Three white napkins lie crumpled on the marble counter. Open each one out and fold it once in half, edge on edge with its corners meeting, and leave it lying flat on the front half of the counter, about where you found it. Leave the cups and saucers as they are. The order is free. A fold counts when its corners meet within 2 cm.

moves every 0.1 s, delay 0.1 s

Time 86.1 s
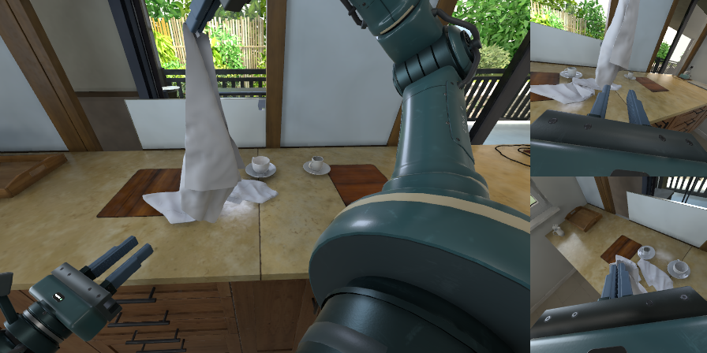C533 R466495367435558549560500580002e562509344 L443579317542500591591500458031e436618204 E453534

hold
hold
hold
hold
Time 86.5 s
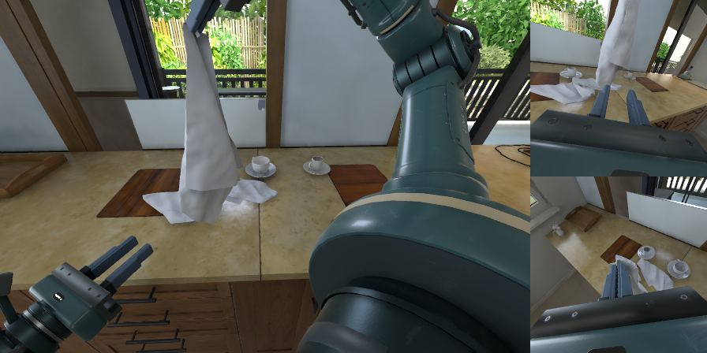C533 R466495367435558549560500580002e562509344 L443579317542500591591500458031e436618204 E453534

hold
hold
hold
hold
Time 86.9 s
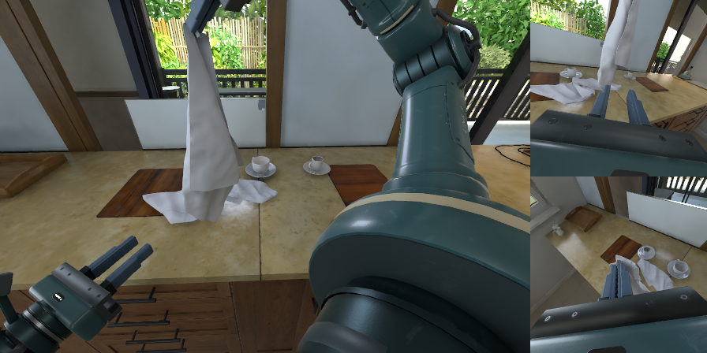C533 R466495367435558549560500580002e562509344 L443579317542500591591500458031e436618204 E453534

hold
R500500500500498500500 L501499502500501500500
R500500500500496500500 L503499504500502500497
R500500501500494500500 L505499508500503500500e501499510
R500500500500492501500 L506499511500504500500
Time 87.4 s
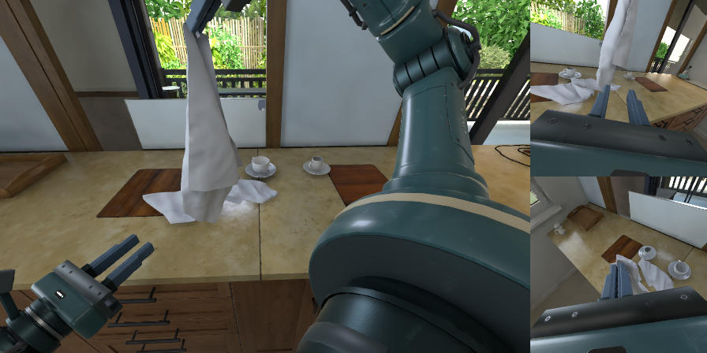C533 R466495367433558546557500582002e562510344 L444578318544500590590500456027e435617207 E453534

R500500500500490501500 L508497515500505500500
R500500500500487500500 L510497518500506500500
R499500500500485500500 L512497520500507500500
R500500500500484500500 L513496522500508500500
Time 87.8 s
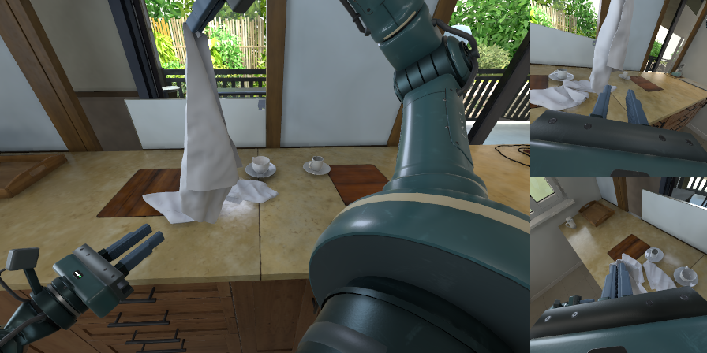C533 R466495367426557534542500591002e564513345 L448577325551500586586500449028e433615216 E453534

R500500500500484500500e498509505 L512496521500508500500
R500500499500485500500 L511496519500507500500
R500500500500488500500 L509497515500506500500
R501499499500491501500 L507498512500505500500
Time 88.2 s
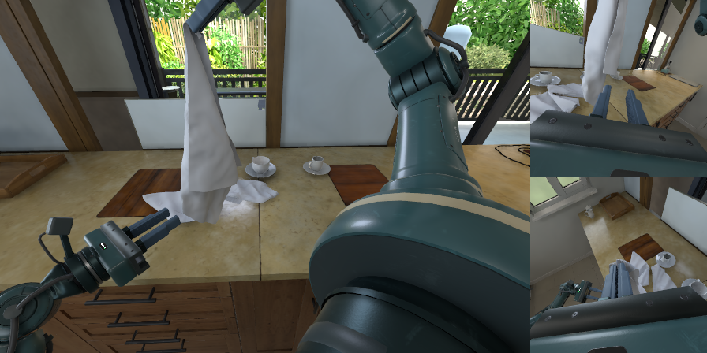C533 R466495367420558518523500597002e563516347 L453576333560500580580500440028e432611224 E453534

R500500499500494500500 L505499508500503500500
R500500500500496500500 L503499505500502500500
hold
L501500501
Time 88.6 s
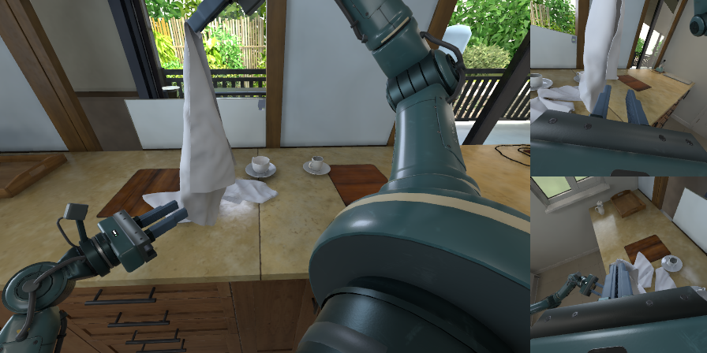C533 R466495367419557510512500599002e563517347 L455575337565500576576500435028e431609229 E453534

hold
L500500500
hold
hold
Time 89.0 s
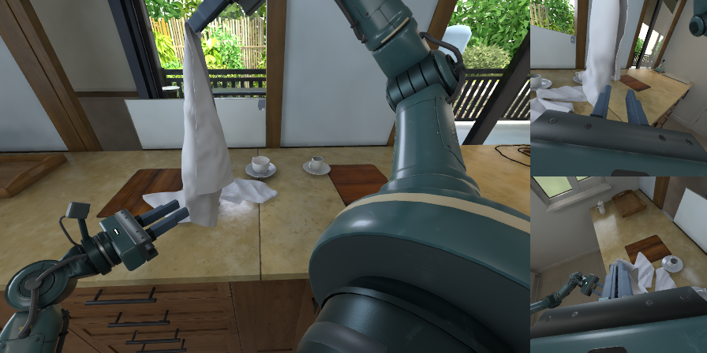C533 R466495367419557510512500599002e563517347 L455575338564500576576500436028e431609229 E453534

hold
hold
hold
hold
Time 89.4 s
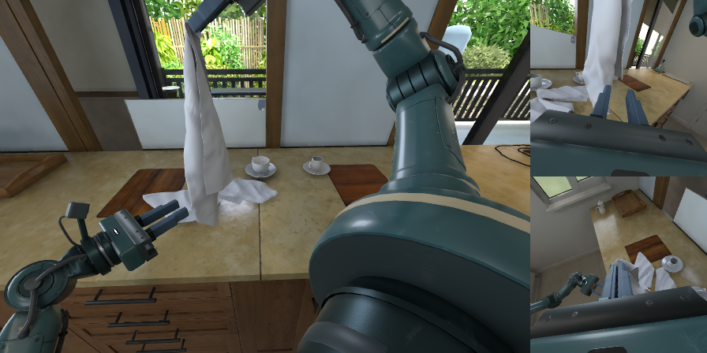C533 R466495367419557510512500599002e563517347 L455575338564500577577500436028e431609229 E453534

hold
hold
hold
hold
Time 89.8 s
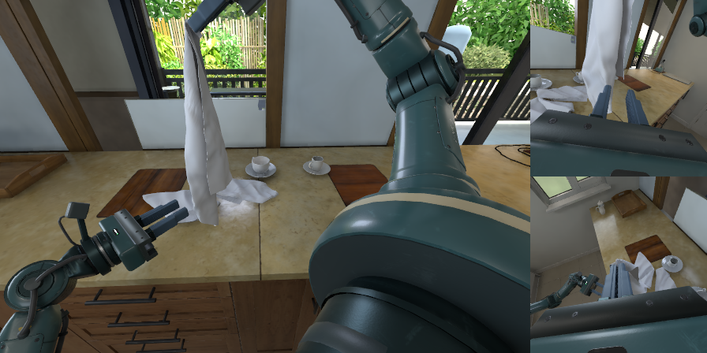C533 R466495367419557510512500599002e563517347 L455575338564500577577500436028e431609229 E453534

hold
hold
hold
hold
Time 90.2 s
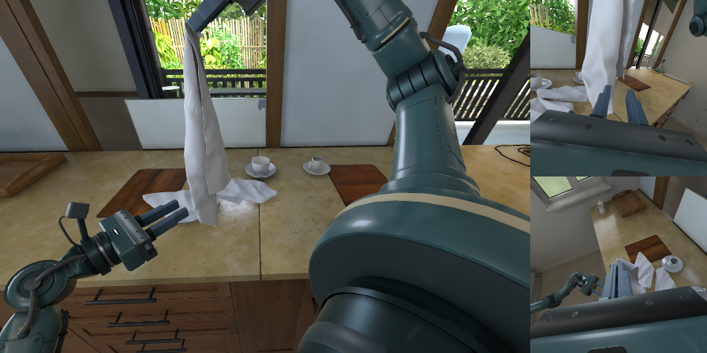C533 R466495367419557510512500599002e563517347 L455575338564500577577500436028e431609229 E453534

hold
hold
hold
hold
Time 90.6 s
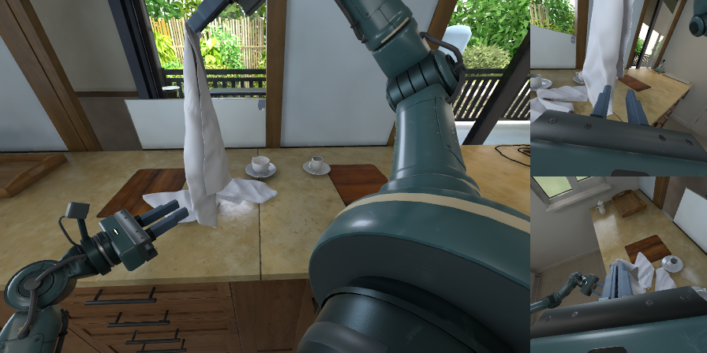C533 R466495367419557510512500599002e563517347 L455575338564500577577500436028e431609229 E453534

hold
hold
hold
hold
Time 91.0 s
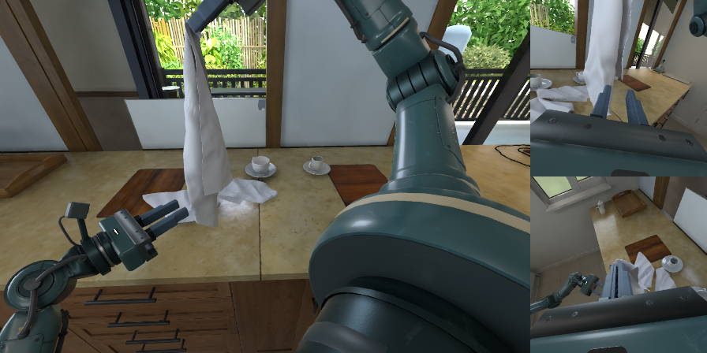C533 R466495367419557510512500599002e563517347 L455575338564500577577500436028e431609229 E453534

hold
hold
hold
hold
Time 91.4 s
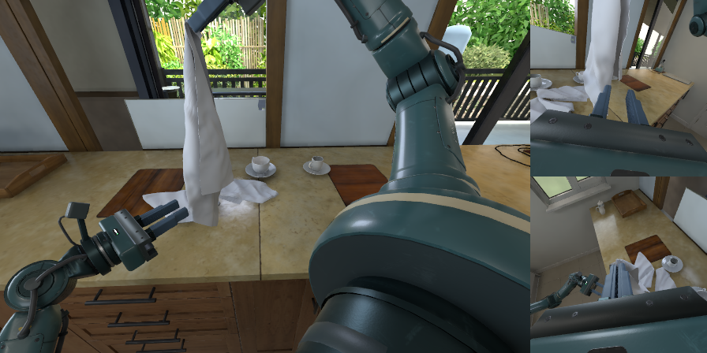C533 R466495367419557510512500599002e563517347 L455575338564500577577500436028e431609229 E453534

hold
hold
hold
hold
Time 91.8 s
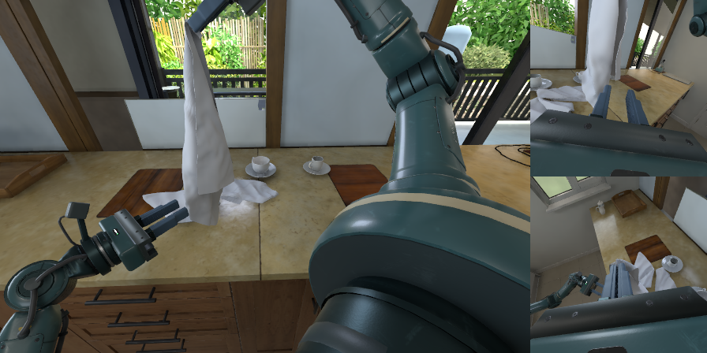C533 R466495367419557510512500599002e563517347 L455575338564500577577500436028e431609229 E453534

hold
hold
hold
hold
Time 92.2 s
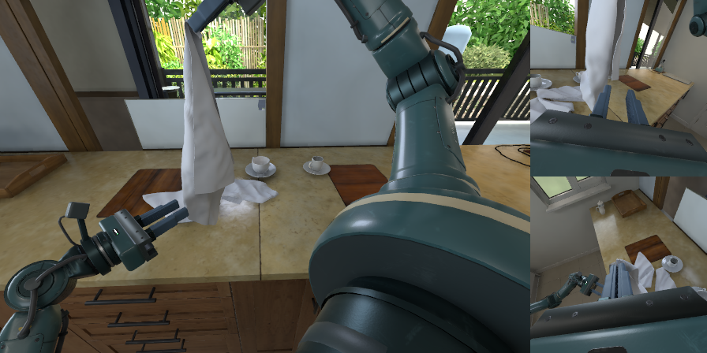C533 R466495367419557510512500599002e563517347 L455575338564500577577500436028e431609229 E453534

hold
hold
hold
hold
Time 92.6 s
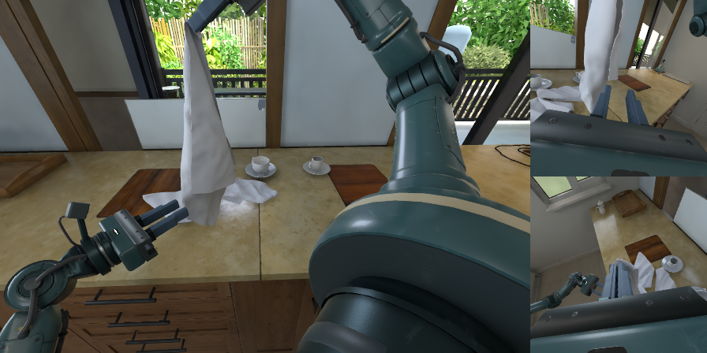C533 R466495367419557510512500599002e563517347 L455575338564500577577500436028e431609229 E453534

hold
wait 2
L499500503500503500497
L497499507500507500500
L496498511500511500500
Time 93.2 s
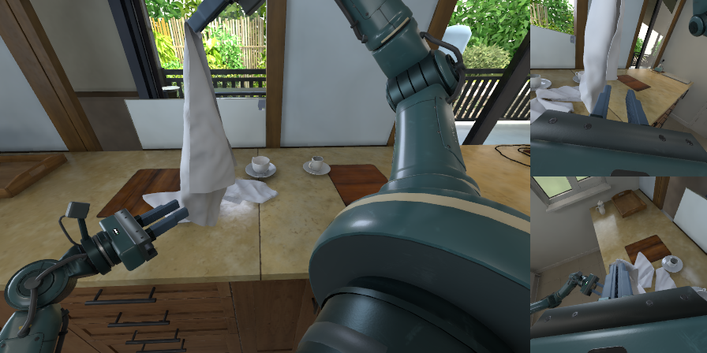C533 R466495367419557510512500599002e563517347 L455575339567500574574500433028e430607232 E453534

L495497514500514500500
L496497514500514500500
L498497512500512500500
L503498510500507500500
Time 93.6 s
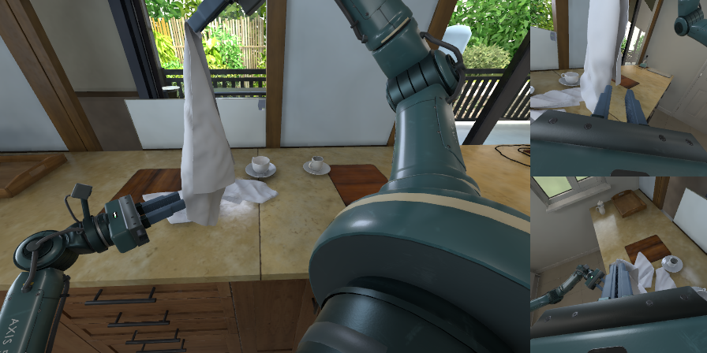C533 R466495367419557510512500599002e563517347 L453574343579500561561500421025e427599240 E453534

L507499508
L510500507
L510500507500500500500
L508501506
